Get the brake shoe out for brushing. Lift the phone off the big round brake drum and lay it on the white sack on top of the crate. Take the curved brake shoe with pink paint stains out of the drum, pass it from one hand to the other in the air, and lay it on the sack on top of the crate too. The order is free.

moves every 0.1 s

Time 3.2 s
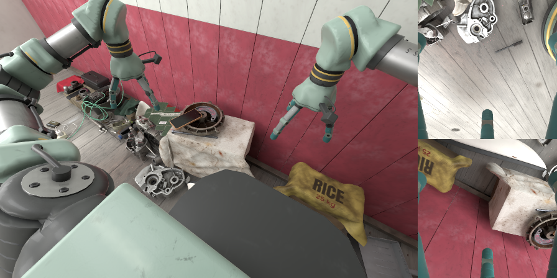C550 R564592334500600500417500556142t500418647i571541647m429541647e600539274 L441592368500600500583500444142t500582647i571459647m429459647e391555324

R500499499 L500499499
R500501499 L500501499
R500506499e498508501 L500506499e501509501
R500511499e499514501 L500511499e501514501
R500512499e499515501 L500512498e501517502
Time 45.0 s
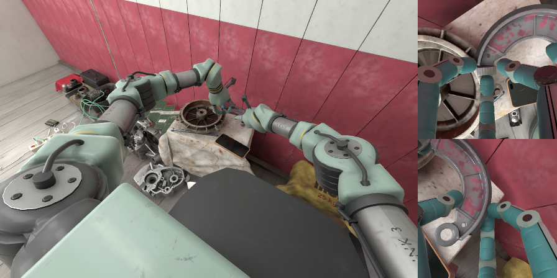C549 R551638402505568573600498495019t500460646i505503646m495503646e567570297 L522637415529593520589480460022t500522646i521488646m490494645e452573357

Lt500506500i505498500
Li501499500m490495501
hold
L499495499
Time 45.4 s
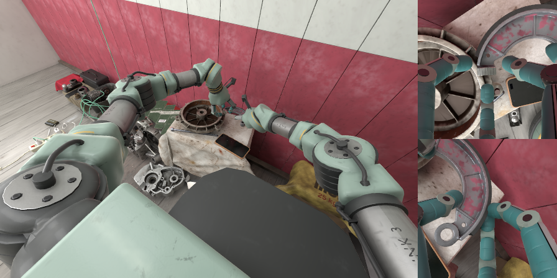C549 R551638402505568573600498495019t500460646i505503646m495503646e566570297 L522637415529593520589480460039t500528646i525486646m478487646e452573357

L498488500
L494480501
L486474502
L474472504
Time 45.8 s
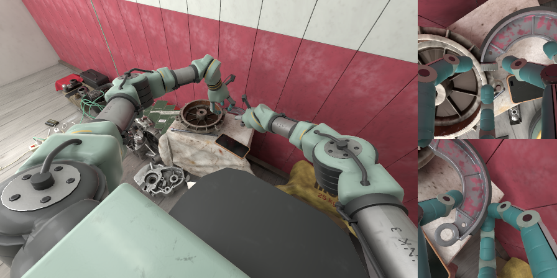C549 R551638402505568573600498495019t500460646i505503646m495503646e566570297 L521633415529593520589480460040t500528646i524486646m476486646e450571358

L459473506
L448475507
L442478507
L444480507
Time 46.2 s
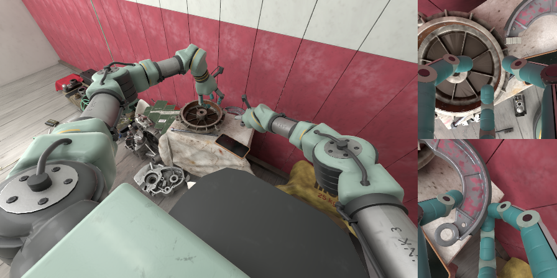C549 R551638402505568573600498495019t500460646i505503646m495503646e566570297 L506625418529593520589480460040t500528646i524486646m476486646e438566356

L453483506
L465487504
hold
hold
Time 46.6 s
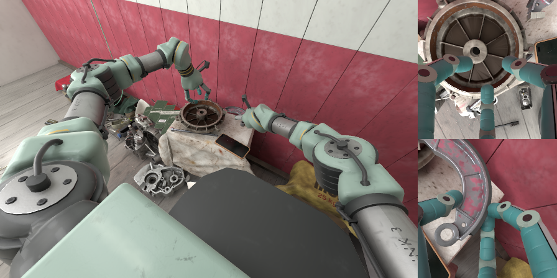C549 R551638402505568573600498495019t500460646i505503646m495503646e567570297 L493621420530593520589480460040t500528646i524486646m476486646e430563354

hold
L499498499
hold
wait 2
R504506494502503500500
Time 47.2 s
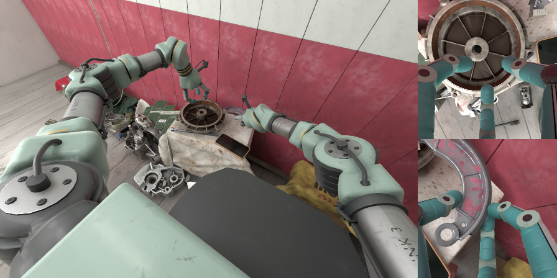C549 R551638402505568573600498495019t500460646i505503646m495503646e567570297 L493621420529593520589480460040t500528646i524486646m476486646e430563354

R508515490505505499500
R513525485507508499500
R514531484508509499500
R512535486507508499500
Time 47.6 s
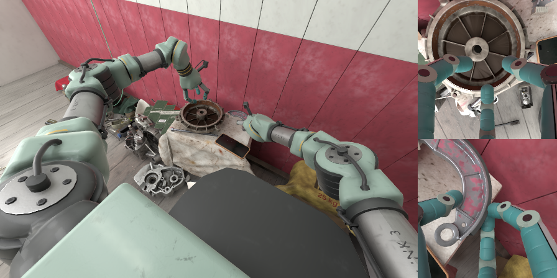C549 R554643400510564576599497489019t500460646i505503646m495503646e569574295 L493621420529593520589480460040t500528646i524486646m476486646e430563354

R508537489505505499500
R505533493503503499500
R502527496
R501519497
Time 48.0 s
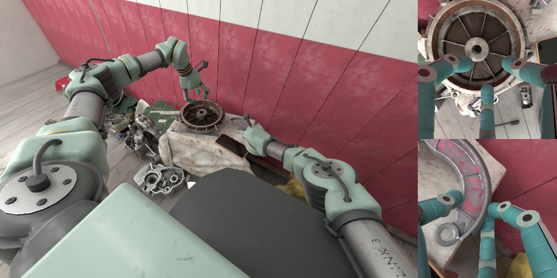C549 R557656397516560578598497483019t500460646i505503646m495503646e565584292 L493621420529594520589480460040t500528646i524486646m476486646e430563354

R500513497
R500507497
hold
R500499498
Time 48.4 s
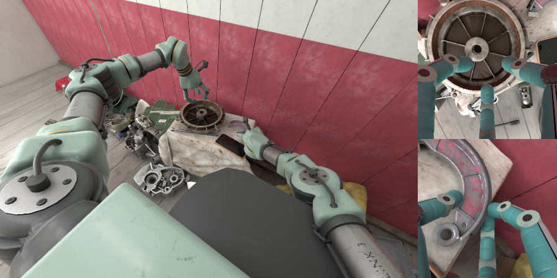C549 R557660397516560578598496483019t500460646i505503646m495503645e561589291 L493621420529594520589480460040t500528646i524486646m476486646e430563354

hold
hold
hold
R501498499
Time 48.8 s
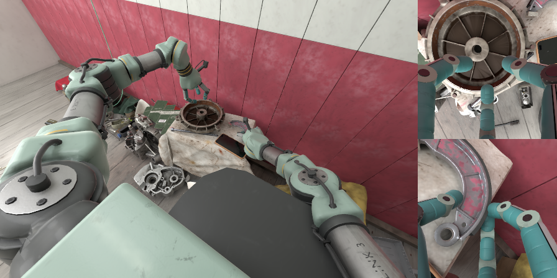C549 R557660397516560578598497483019t500460646i505503646m495503645e560589291 L493621420529593520589480460040t500528646i524486646m476486646e430563354

R501497501
hold
hold
hold
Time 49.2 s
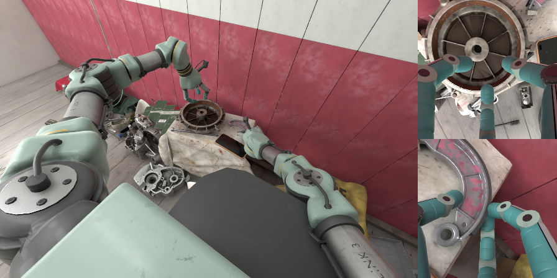C549 R557660398516560578598497483019t500460646i505503646m495503645e558589291 L493621420529593520589480460040t500528646i524486646m476486646e430563354

hold
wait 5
Rt500481499
Rt500478500
Rt500476499
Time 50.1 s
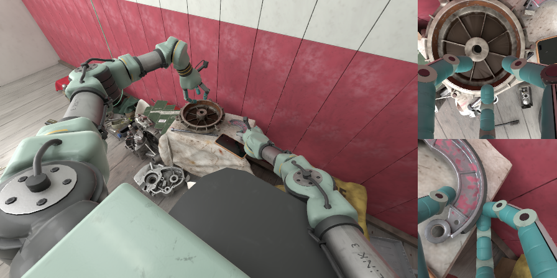C549 R557660398516560578598497483030t500446646i505495643m495494643e558589291 L493621420529593520589480460040t500528646i524486646m476486646e430563354

Rt500481498i475493481m525494481
Rt500501500
Rt500510501
Rt500514502
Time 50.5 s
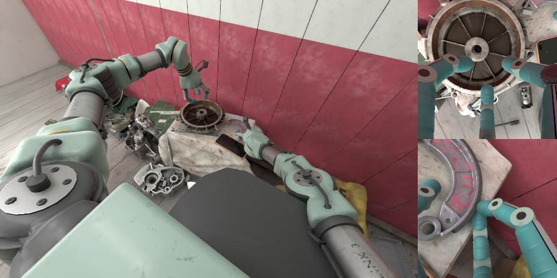C549 R557660398516560578598497483041t500434645i505492642m495491642e558590291 L493621420529593520589480460040t500528646i524486646m476486646e430563354

Rt500508501
hold
Rt500504500
Rt500506500
Rt500507500
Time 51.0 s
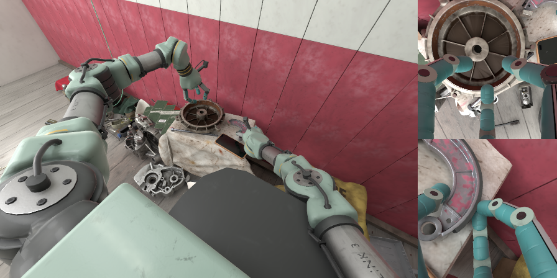C549 R557660398516560578598497483033t500445647i505492643m495491642e558590291 L493621420529593520589480460040t500528646i524486646m476486646e430563354

Rt500508500
Rt500508499
Rt500489500i502512504m498512504
Rt500485498
Rt500481497
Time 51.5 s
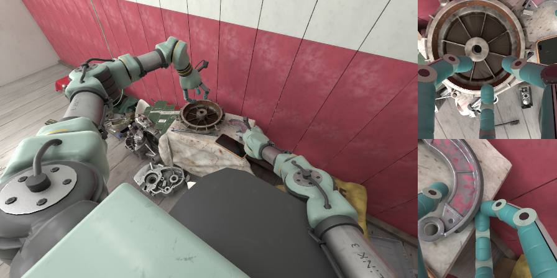C549 R557660398516560578598497483034t500438647i506500646m493499645e558590291 L493621420529593520589480460040t500528646i524486646m476486646e430563354

Rt500492499
Rt500502501
Rt500507502
hold
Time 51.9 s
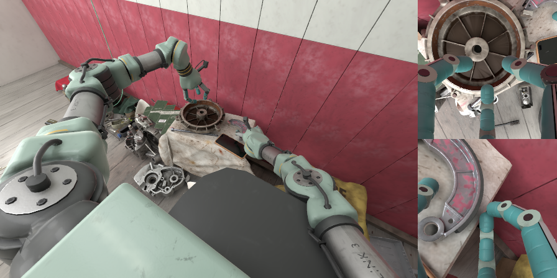C549 R557660398516560578598497483039t500433646i507504647m492503646e558590291 L493621420529593520589480460040t500528646i524486646m476486646e430563354

hold
hold
Rt500501500
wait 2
R500491495
R499483493
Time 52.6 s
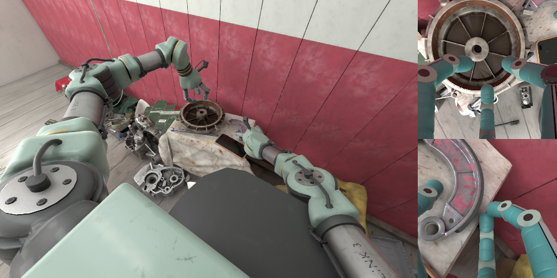C549 R557659398516560578598497483037t500436646i507504647m492503646e559589291 L493621420529593520589480460040t500528646i524486646m476486646e430563354

R499472490
R498463488499498501500
R497454484495496501500
R496449480491493501500
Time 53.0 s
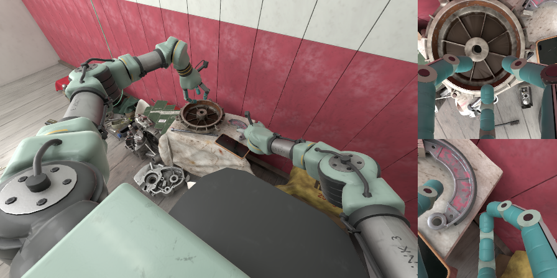C549 R556650395514561578599497484037t500436647i507504647m492503646e572578293 L493621420529593520589480460040t500528646i524486646m476486646e430563354

R495447476488492501500
R494449474487491502500e527435502
R495455477488492502500
R496464481490493502500
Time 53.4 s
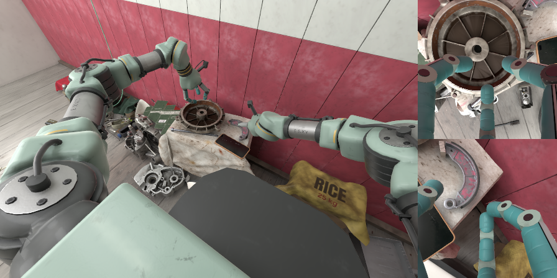C549 R554633387506571570600497494037t500436647i507504647m492503646e583557294 L493621420529593520589480460040t500528646i524486646m476486646e430563354

R498478488
R498488493
hold
hold
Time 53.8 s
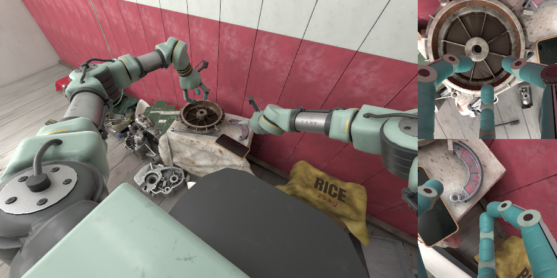C549 R553630385504574567600498497037t500436647i507504647m492503646e585551294 L493622420529593520589480460040t500528646i524486646m476486646e430563354

hold
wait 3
R501500500
hold
R500500500
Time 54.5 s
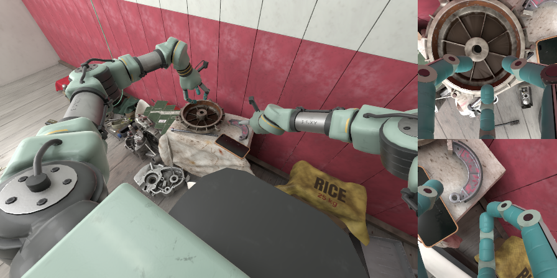C549 R554630385504574567600498497037t500436647i507504647m492503646e584551294 L493621420529593520589480460040t500528646i524486646m476486646e430563354

hold
hold
hold
hold
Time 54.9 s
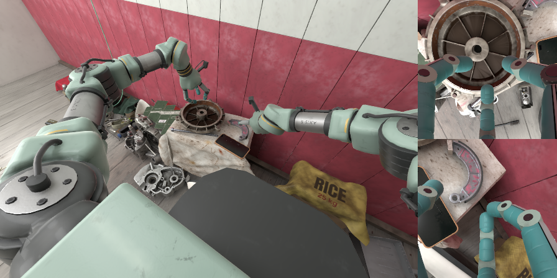C549 R554630385504574567600498497037t500436647i507504647m492503646e584551294 L493621420529593520589480460040t500528646i524486646m476486646e430563354

hold
hold
hold
hold
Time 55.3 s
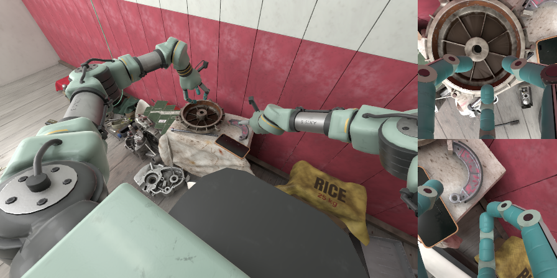C549 R554630385504574567600498497037t500436647i507504647m492503646e584551294 L493621420529593520589480460040t500528646i524486646m476486646e430563354

done
